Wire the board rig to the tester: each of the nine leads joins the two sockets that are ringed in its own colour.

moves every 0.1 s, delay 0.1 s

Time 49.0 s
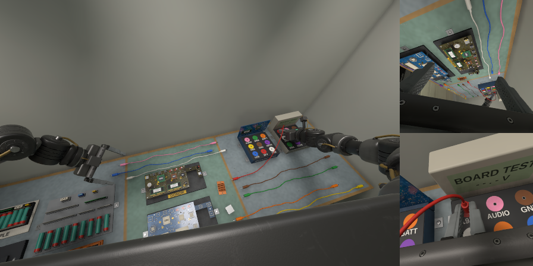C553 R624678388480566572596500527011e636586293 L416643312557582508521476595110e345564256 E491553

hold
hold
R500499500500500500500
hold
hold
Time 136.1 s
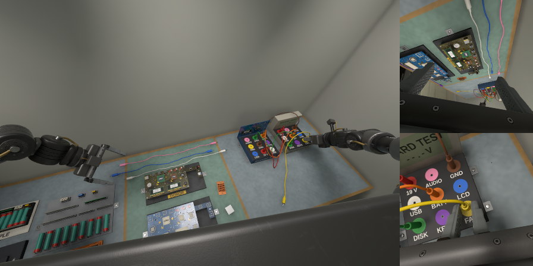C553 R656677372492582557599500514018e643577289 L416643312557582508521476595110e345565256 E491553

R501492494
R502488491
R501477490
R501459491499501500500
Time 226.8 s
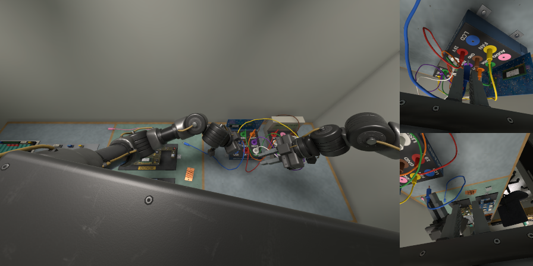C560 R559639298436577500500500400020e649572259 L546662324561577519469501595012e441626305 E512560

L499518500
hold
hold
hold
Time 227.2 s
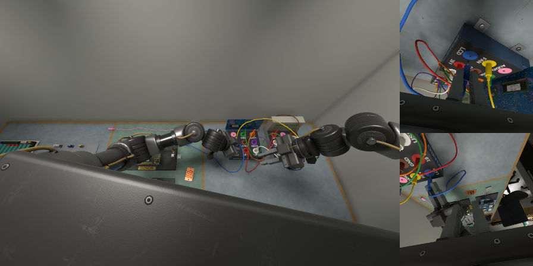C560 R559639298436577500500500400020e649572259 L546669324561577520469500595012e439628303 E512560

hold
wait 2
L501499500
hold
hold
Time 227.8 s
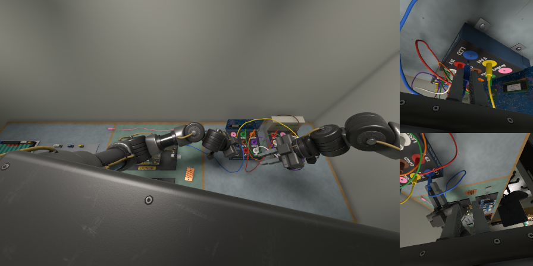C560 R559639298436577500500500400020e649572259 L546668324561577520469500595012e439628303 E512560

hold
L500502501
L501504503
L501506503
L500507502
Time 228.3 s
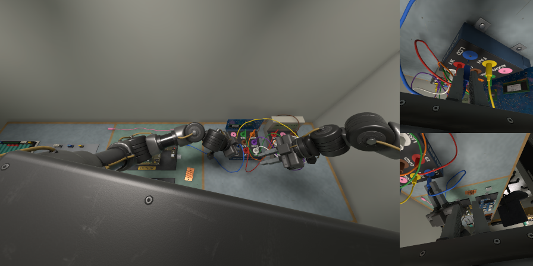C560 R559639298436577500500500400020e649572259 L546669325561577519469500595012e440627303 E512560

L500507500
L499508500
L500510500
L499513500
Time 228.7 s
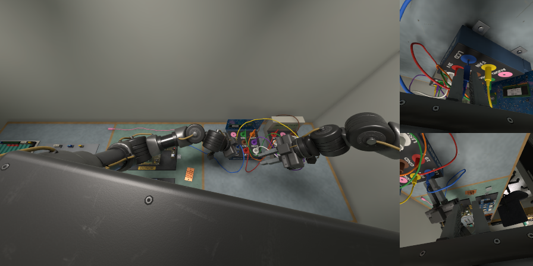C560 R559639298436577500500500400020e649572259 L546672325561577520469500595012e439628302 E512560

L500516499
L500519499
L500520499
hold
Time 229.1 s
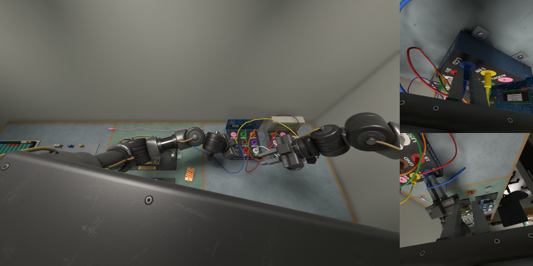C560 R559639298436577500500500400020e650572259 L547675326563575520469500595012e439629302 E512560

L499510500
L499502500
L499500500
R500499501 L499498500
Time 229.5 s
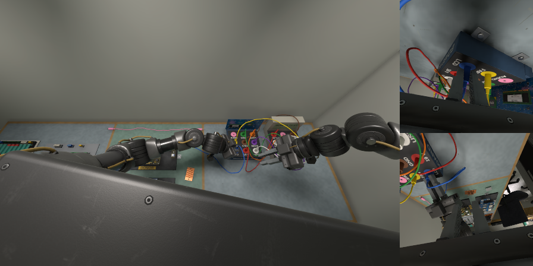C560 R559639298436577500500500400020e649572259 L546675325562576520469500595012e438629301 E512560

hold
hold
hold
hold
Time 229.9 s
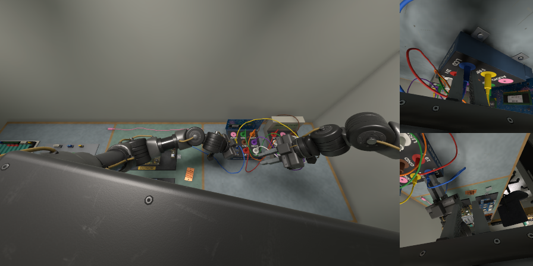C560 R559638298436577500500500400020e649572259 L546675325561577519469500595012e439629301 E512560

L499498499500500500510
L499498499500500500506
hold
hold
L499498500
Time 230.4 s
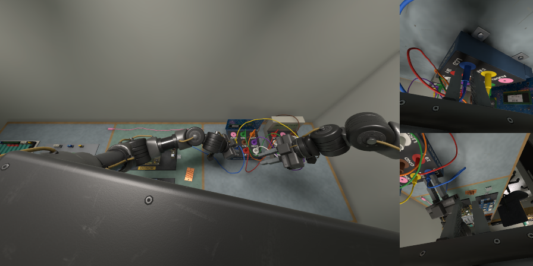C560 R559638298436577500500500400020e649572259 L546675325561577519469500595018e439629301 E512560

L497496500e497497504
L494492499
L490489497
L489478496501501500500
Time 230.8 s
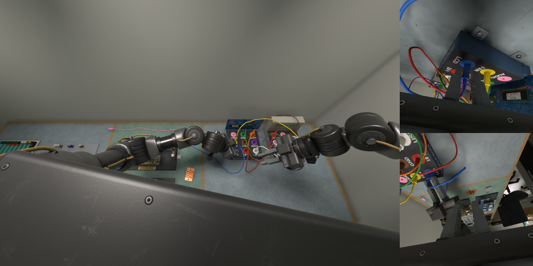C560 R559639298436577500500500400020e649572259 L545673324561577519469500595018e437628302 E512560

L489461497502502500500
L486446500507510500500
L478440504516521500500
R496492502501501501500 L468444508525532500500
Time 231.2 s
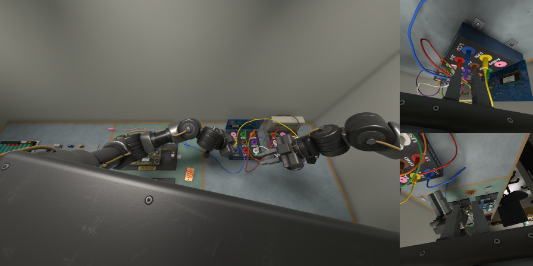C560 R559639298436577500500500400020e649572259 L540657324563575519477494597018e433623309 E512560

R489478506501504502500 L459453511532539499500
R473471513501507503500 L454463513535541498503
R454476523502511505500 L451472513537540498500
R439487531502513506500e474517542 L451478514538538499500
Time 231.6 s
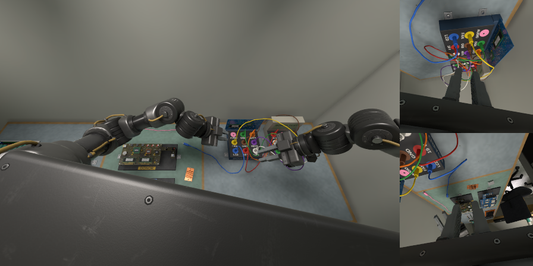C560 R552631301434575505494501400020e647572264 L524640328573567516524454586018e411613316 E512560

R434497534502513507500e465523547 L450483515538536500500
R434505535502512507500 L450487515539535501500
R434511534502511506500 L448489515540535502500
R436517533502511506500 L447491513540535503500
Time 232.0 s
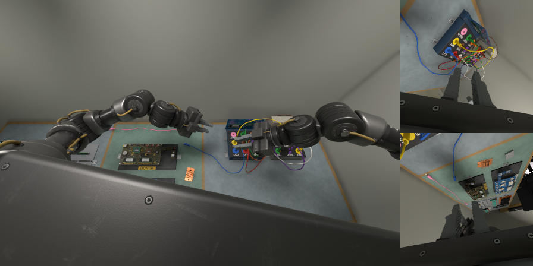C560 R528630314429568518477502403020e632582281 L505634333579560512554423533021e389604311 E512560

R437522532502510506500 L446493513540534504500
R440529531501510506500 L446496512540534505500
R444537530501509506500 L447498512541535507500
R451547526502509506500 L447501512540536509500
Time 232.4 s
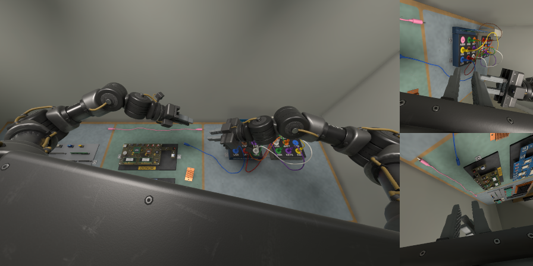C560 R504639326427562528465501406020e613598289 L484631338580560507558427464021e373592305 E512560

R460556521502508505500e457545490 L448503511539537510500
R472560515501506503500 L450505509538537511500
R484560509501503502500 L452507508537538512500
R492555504 L456511508533536512500
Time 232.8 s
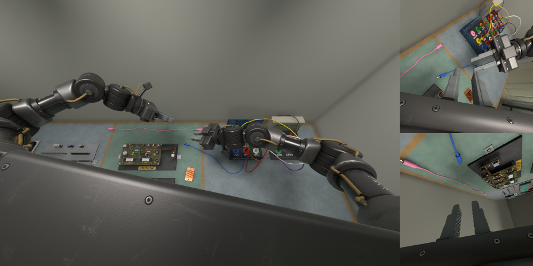C560 R489659334426558535457500410020e598613286 L464633342574568503534467412021e364581302 E512560

R498546501 L463518507526530511500
R500531500 L475518504516521508500
R501516499 L487511502508511504500
R501505500
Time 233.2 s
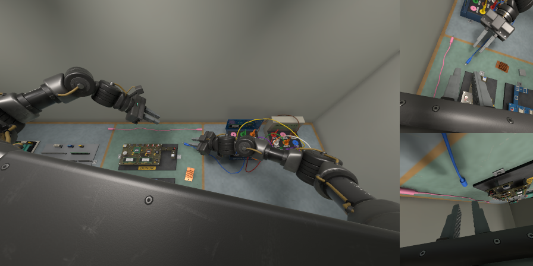C560 R488675335426557536456500410020e593618282 L451638345565576500502499400021e363578302 E512560

hold
hold
hold
hold
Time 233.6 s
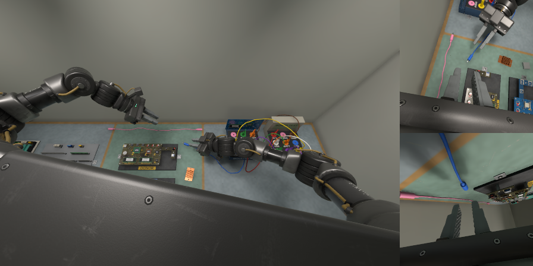C560 R488676335426557536456500410020e593618282 L451639345565576500500500400021e363578302 E512560

hold
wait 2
R493515503500497500500
R485528506500495500500
R481530507500495500500
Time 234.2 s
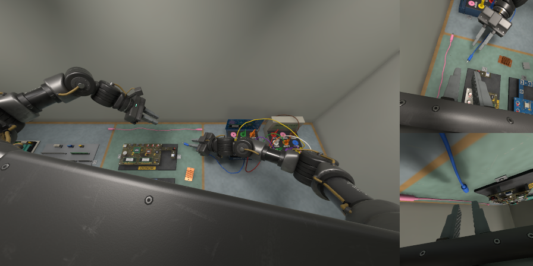C560 R485681336425557533459500409020e589619283 L451639345565576500500500400021e362578302 E512560

R484521506
R490514504
R495510501
R499506501
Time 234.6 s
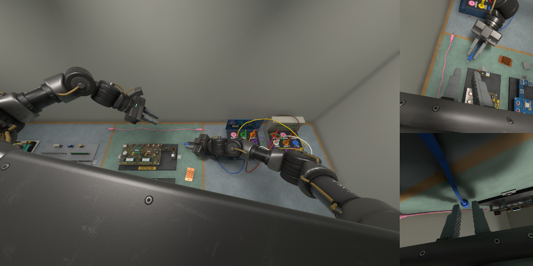C560 R481688338424557532461500408020e581620284 L451639345565576500500500400021e363578302 E512560

hold
hold
R500500500500500500479
hold
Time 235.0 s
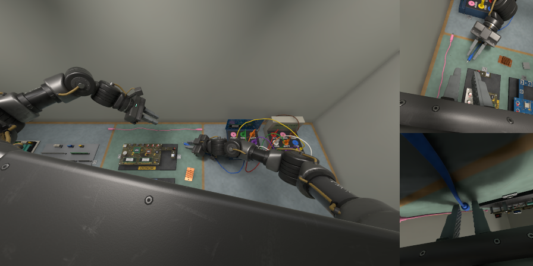C560 R481688338424557532461500408021e581620284 L451639345565576500500500400021e363578302 E512560

hold
hold
hold
hold
R500486500
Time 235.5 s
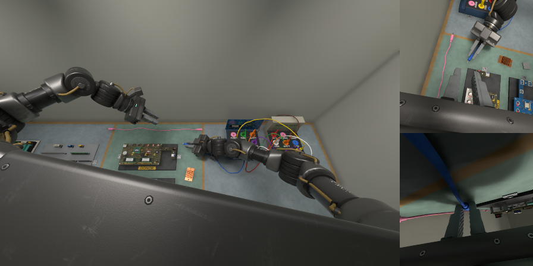C560 R481688338424557532461500408011e581620284 L451639345565576500500500400021e363578302 E512560

R501470500500501500500
R503453501497503501500
R507445499492507502500
R515439500485513504500
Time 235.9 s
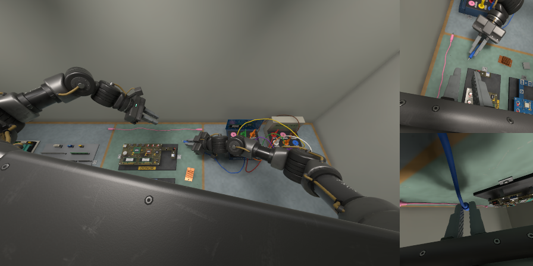C560 R482676338425557533459498409011e588616286 L451639345565576500500500400021e363578302 E512560

R524441499478519506500
R534447500474525508500
R541454500472528509500
R548462500471529510500
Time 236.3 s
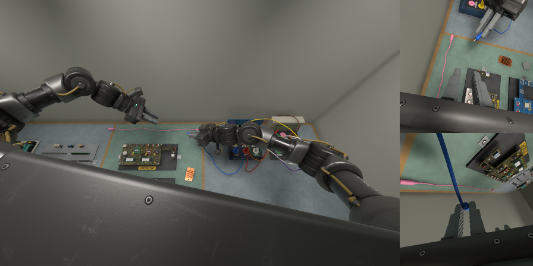C560 R492654337429561535438470428011e601610286 L451639345565576500500500400021e363578302 E512560

R553468500470530510500
R558474500470532511500
R562477499471533511500
R566481499471534512500
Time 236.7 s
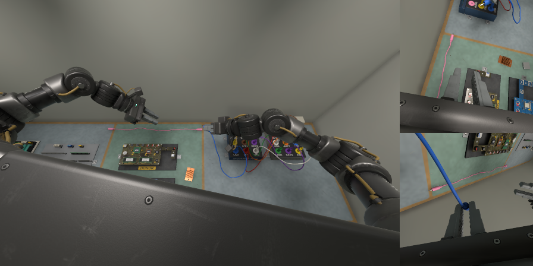C560 R512642337436566539424440475011e615604283 L451639345565576500500500400021e363578302 E512560

R568483499472534513500
R569487499473535513500
R571489499474535513500
R571491499475535513500
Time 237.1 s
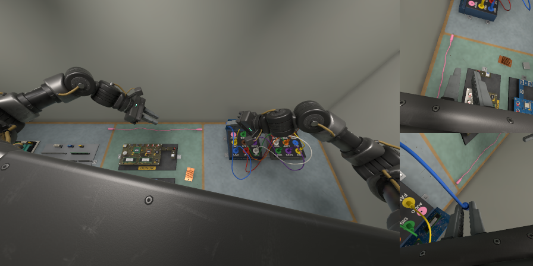C560 R538635337443570542437429532011e631595273 L451639345565576500500500400021e363578302 E512560

R571493499476535513500
R571495499477535513500
R571497499478536514500
R571499499479536514500
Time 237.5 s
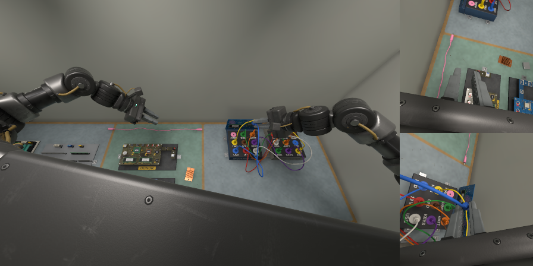C560 R566633337450575544475439575011e643587260 L451639345565576500500500400021e363578302 E512560

R571502499480537514500
R572504499480538514500e518481471
R571507499481538515500e515483473
R570512499482539515500e512486475
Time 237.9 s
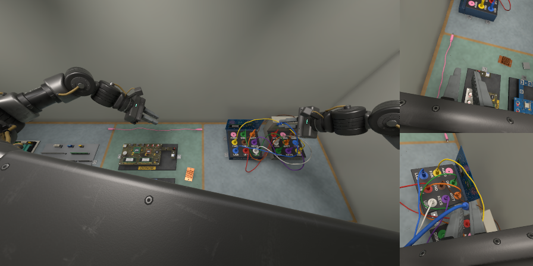C560 R593633336458578546527462588011e650580248 L451639345565576500500500400021e363578302 E512560

R568518499483540515500e508492479
R563528499485539515500e503502483
R556537499487536514500e499509489
R542548499491526510500
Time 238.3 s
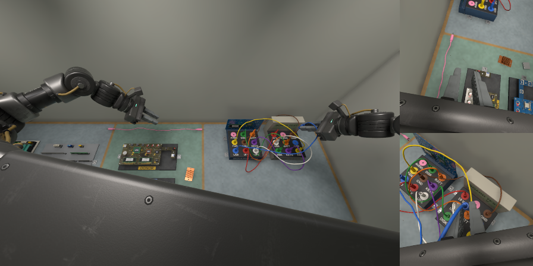C560 R619641336466581549573490567011e652579242 L451639345565576500500500400021e363578302 E512560

R528554500495515505500
R513551500
R504543500
R500535500500500499500
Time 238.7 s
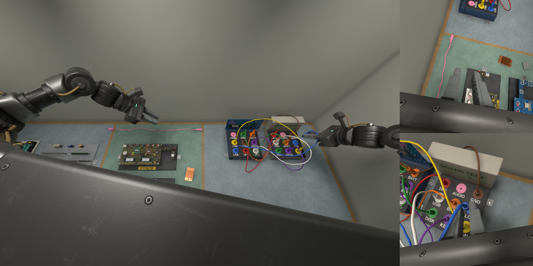C560 R629661336470582549585500552011e649587242 L451639345565576500500500400021e362578302 E512560

R500528500
R500517500500500500500
hold
hold
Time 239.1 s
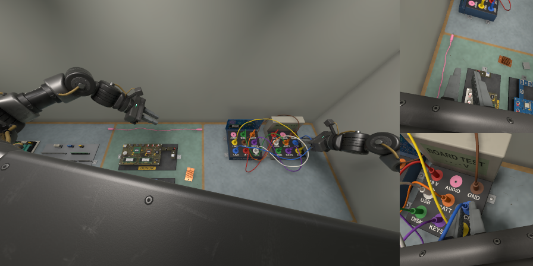C560 R629670336470582549585500552011e647591244 L451639345565576500500500400021e363578302 E512560

hold
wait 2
R499502501
R499504502
R499506502
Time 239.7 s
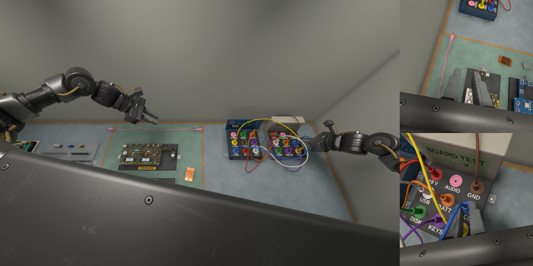C560 R629671336470582549585500552011e646592244 L451639345565576500500500400021e363578302 E512560

R500506501
R500509500
R501513499
R500520499
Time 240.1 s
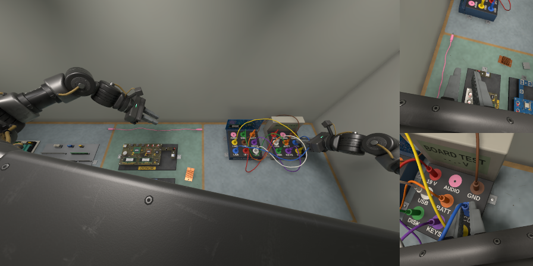C560 R629672337469581550585500552011e646593245 L451639345565576500500500400021e363578302 E512560

R501527499
R501529498
R500518500
R500507499
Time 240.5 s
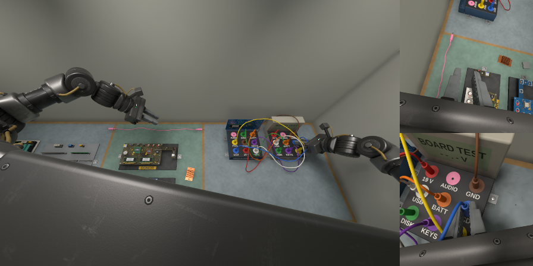C560 R629677337469580551585500553012e644595246 L451639345565576500500500400021e363578302 E512560

R500499499
R500496499
R500495499
hold
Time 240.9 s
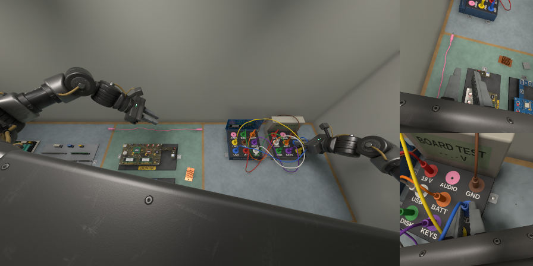C560 R628676336469582549585500552011e644594245 L451639345565576500500500400021e362578301 E512560

hold
hold
hold
R500495499500500500510
R500495499500500500506
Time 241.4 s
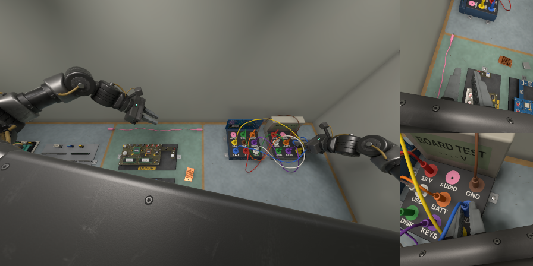C560 R628676336470582549585500552011e644594245 L451639345565576500500500400021e362578301 E512560

hold
hold
R499501499 L503501501500499500503
R501498498 L517503506500496498500
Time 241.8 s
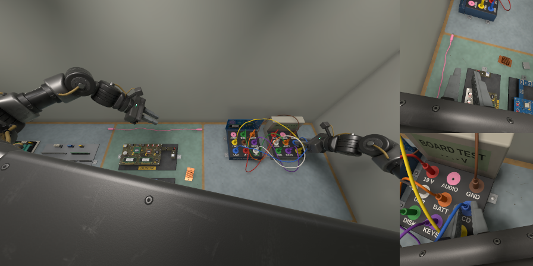C560 R629675337470582549585500552017e645594246 L451639345565576500500500400021e363578302 E512560

R503493495 L534506512501493495500
R507483489 L550513518501491494500
R509473485 L559519521501491493500
R508460486501498499500 L562527522501491493500
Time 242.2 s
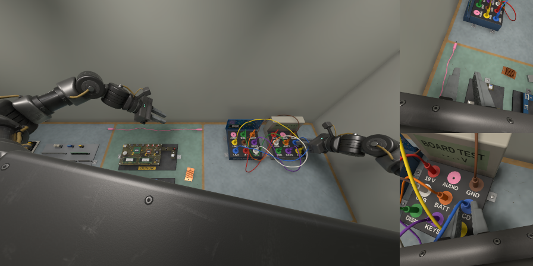C560 R630671334470582549585500552017e648590241 L465642350569572506509500400024e372588307 E512560

R505451490502495498500 L560535521501491493500
R499444493504482493500 L551546518501492494500
R494443494507469487500 L540555514501494495500
R488450496510459483500 L526558510501496497500
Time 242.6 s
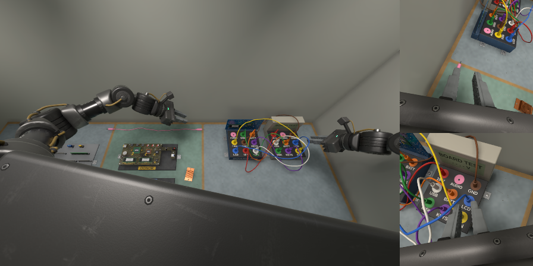C560 R631652330468582548577493564017e653579237 L486657358574566514519500402024e388604310 E512560

R482460497512454482503 L514556505
R477471498514452482500 L505547502
R474478498515452483500 L501537500
R470483498516452484500 L500521500
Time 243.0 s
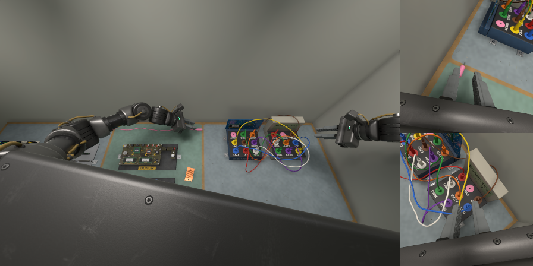C560 R625637329462583540523466591020e654573240 L492676360575564516522500402024e397612308 E512560

R468485499516453486500e499492516 L499508500500499500500
R466488499517453487500e498494517
R464491499518453487500
R463494498519453488500 L500500500
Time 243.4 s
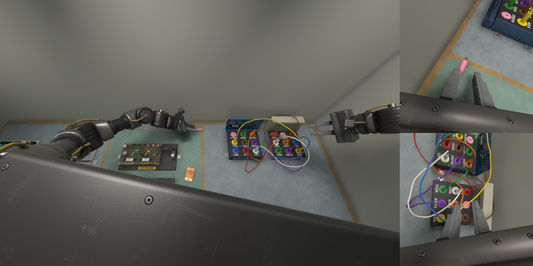C560 R612632328455583532459449576020e654570247 L492680360575564517522500403024e397613308 E512560

R461495498520453490500
R460496497520453491500
R460498496521453492500
R458499496522452493500
